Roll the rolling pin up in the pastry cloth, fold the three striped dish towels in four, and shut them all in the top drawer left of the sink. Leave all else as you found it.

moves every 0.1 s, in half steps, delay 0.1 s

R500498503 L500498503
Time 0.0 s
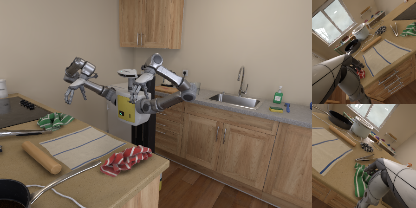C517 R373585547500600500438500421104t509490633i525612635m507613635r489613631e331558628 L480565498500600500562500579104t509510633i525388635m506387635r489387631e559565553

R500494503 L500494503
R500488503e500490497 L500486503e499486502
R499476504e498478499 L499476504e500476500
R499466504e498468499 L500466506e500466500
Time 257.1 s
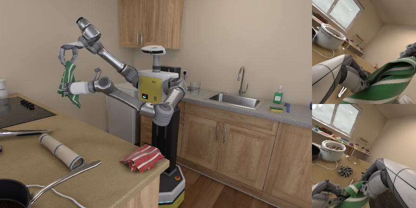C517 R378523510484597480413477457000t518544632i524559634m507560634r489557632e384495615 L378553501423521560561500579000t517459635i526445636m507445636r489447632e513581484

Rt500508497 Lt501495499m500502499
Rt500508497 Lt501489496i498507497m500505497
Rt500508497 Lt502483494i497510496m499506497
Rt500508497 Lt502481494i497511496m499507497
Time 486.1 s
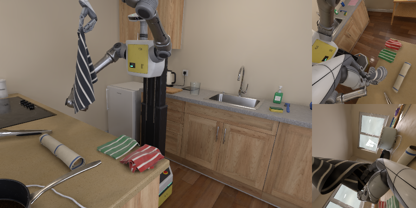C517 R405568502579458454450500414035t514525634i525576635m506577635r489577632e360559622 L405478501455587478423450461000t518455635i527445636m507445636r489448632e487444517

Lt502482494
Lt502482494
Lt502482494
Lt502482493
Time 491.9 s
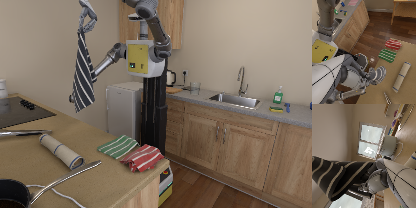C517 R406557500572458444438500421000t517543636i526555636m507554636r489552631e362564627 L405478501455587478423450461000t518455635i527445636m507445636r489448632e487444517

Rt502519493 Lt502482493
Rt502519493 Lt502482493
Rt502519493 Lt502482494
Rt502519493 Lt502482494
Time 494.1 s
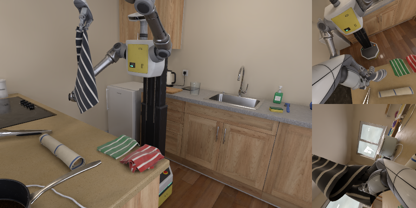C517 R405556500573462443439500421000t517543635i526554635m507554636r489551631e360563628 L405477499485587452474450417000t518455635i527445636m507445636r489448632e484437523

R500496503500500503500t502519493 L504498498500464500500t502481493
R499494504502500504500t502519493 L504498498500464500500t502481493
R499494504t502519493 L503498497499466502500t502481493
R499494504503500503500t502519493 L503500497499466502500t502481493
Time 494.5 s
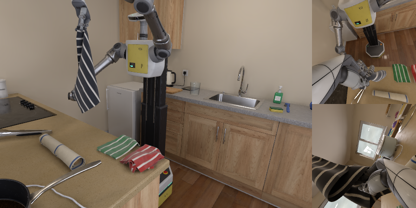C517 R404556501574464443439500421000t517543635i526554635m507554636r489551631e359562629 L406477498498587450497450413000t518455635i527445636m507446636r489448632e483436525

R496494505505500504500t502519493 L503500497500464500500t502481493
R496492505503500505500t502519493 L504500495502464501500t502481493
R496494505502500504500t502519493 L504500495502464501500t502481493
R496494505502500504500t502519493 L505500494500466500500t502481493
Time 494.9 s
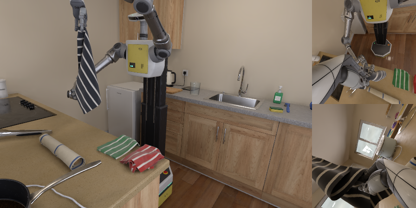C517 R403555501574468442438500421000t517543635i526554636m507554636r489551631e357560630 L406478497511587452520450416000t518455635i527445636m507446636r489448632e483436525

R496494505502500504500t502519493 L505500494500466500500t502481493
R495492506503500503500t502519493 L505500494499464502500t502481493
R495494506503500503500t502519493 L507502492499464502500t502481493e490500502
R495494506502500504500t502519494 L507502492500466500500t502481493e488500505
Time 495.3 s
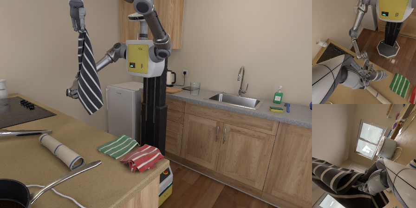C517 R402554502575470441438500421000t517543635i526554636m507554636r489551631e355559631 L407478495524587457542451424000t518455635i527445636m506446636r489448632e483436525

R493494505502500504500t502519494 L505500491500466500500t502481493
R493494505505500504500t502519493 L505500491500464500500t502481493
R493494505506500505500t502518493 L508502491499464502500t502481493
R493492505505500507500t502518493i496489496 L508502491500466503500t502481493
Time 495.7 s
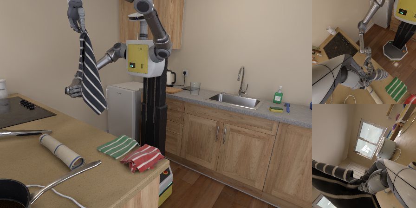C517 R400554502576474440438500421000t517544635i526554636m507554636r489551631e353557632 L408479493535587464560450437000t518455635i527445636m506446636r489448632e483435526

R492492506505500510500t502518493 L509502489500466503500t502481493
R492492506505500510500t502519494 L509504489502464504500t502481493e497502500
R490492505506500508500t502519493 L509506489500464506500t502481493
R489492506506500508500t502519493 L510506488499466504500t502481493
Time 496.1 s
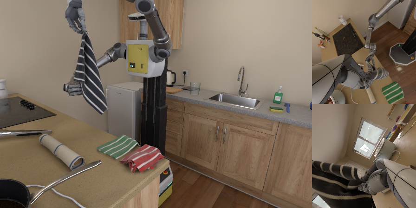C517 R398553503577481439438500421000t517543635i525553635m507554636r489551631e350553634 L410480491541588475575452455000t518455635i527445636m506446636r489448632e484435525

R488492508506500508500t502519493 L512506486500466503500t502481494
R488492508506500508500t502519493 L512506486502466504500t502481494
R486492507508500509500t502519493 L512508486502464504500t502481493e503500497
R488492505508500509500t502519493 L510510485500464503500t502482493
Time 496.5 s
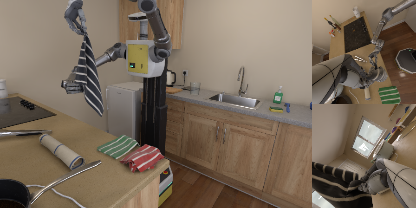C517 R395552504578488438438500421000t517543635i525553636m507554636r489551631e346549635 L411481488544589487586454476000t518455636i527445636m506446636r489448632e487434525

R486492507506500508500t502519493 L512508486499464504500t502482493
R485492508505500510500t502519493 L512508486500466506500t502481493
R485492508505500510500t502519493 L513508485502466504500t502481494
R489494506505498507500t502519493 L512508489500472503500t502481494
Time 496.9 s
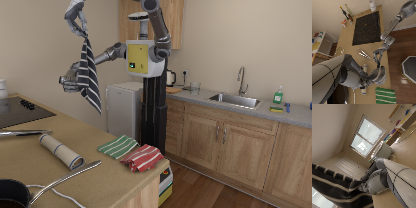C517 R391551505578496438438500422000t517543635i525553636m507554636r489551631e342543637 L413484485543590499590457499000t518455635i527445636m506446636r489448632e491433524

R495496503t502519493 L508504494499486502500t502481493
R502496501502500501500t502519493 Lt502482493
R503498503t502519493 Lt502482493
Rt502519493 L503498505500500500500t502481493
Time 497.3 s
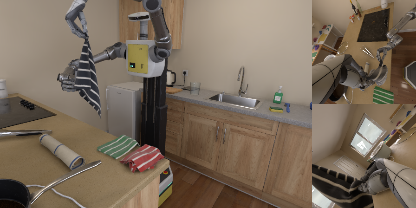C517 R390551506579500438438500421000t517543635i525553636m507554636r489551631e340538637 L414485483542591505590458511000t518455636i527445636m506446636r489448632e492433524

Rt502519493 Lt502481493
Rt502519493 L503498503t502481493
Rt502519493 Lt502481493
Rt502519493 Lt502481493
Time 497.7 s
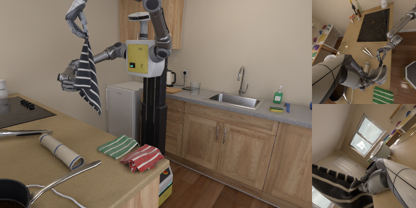C517 R390551506579500438438500421000t517543635i525553636m507554636r489551631e340538637 L414485483542591505590458511000t518455635i527445636m506446636r489448632e493433524

R506498500t502519493 Lt502481493
Rt502519493 Lt502481493
Rt502519493 Lt502481493
Rt502519493 Lt502481493
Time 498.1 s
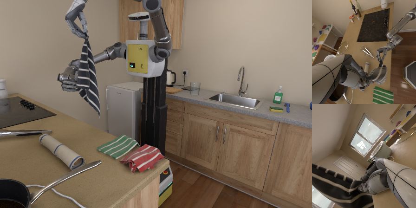C517 R390551506579500438438500421000t517543635i525553636m507554636r489551631e340539637 L414485483542591505590458511000t518455635i527445636m506446636r489448632e492433524

Rt502519493 Lt502481493
Rt502519493 Lt502481493
Rt502519493 Lt502481493
Rt502519493 Lt502481493
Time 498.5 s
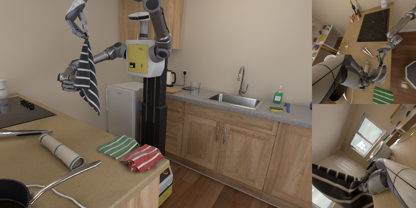C517 R390551506579500438438500421000t517543635i525553636m507554636r489551631e340539637 L414485483542591505590458511000t518455635i527445636m506446636r489448632e492433524

Rt502519493 Lt502481493
Rt502519493 Lt502481493
Rt502519493 Lt502481493
Rt502519493 Lt502481493
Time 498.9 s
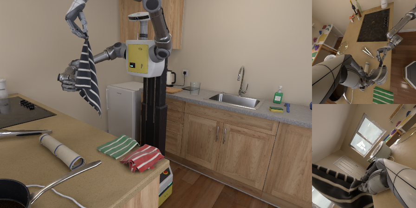C517 R390551506579500438438500421000t517543635i525553636m507554636r489551631e340539637 L414485483542591505590458511000t518455635i527445636m506446636r489448632e492433524

Rt502519493 Lt502481493
Rt502519493 Lt502481493
Rt502519493 Lt502481493
Rt502519493 Lt502481493
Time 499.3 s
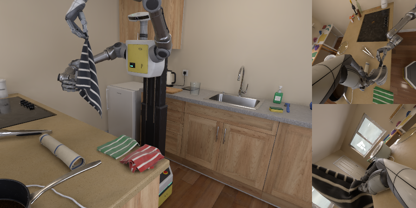C517 R390551506579500438438500421000t517543635i525553636m507554636r489551631e340539637 L414485483542591505590458511000t518455635i527445636m506446636r489448632e492433524

Rt502519493 Lt502481493
Rt502519493 Lt502481493
Rt502519493 Lt502481493
Rt502519493 Lt502481493
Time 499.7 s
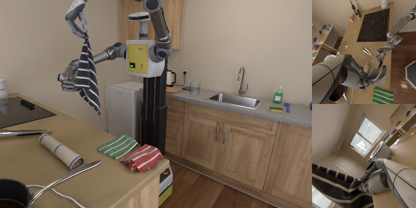C517 R390551506579500438438500421000t517543635i525553636m507554636r489551631e340539637 L414485483542591505590458511000t518455635i527445636m506446636r489448632e492433524

Rt502519493 Lt502481493
Rt502519493 Lt502481493
Rt502519493 Lt502481493
Rt502519493 Lt502481493
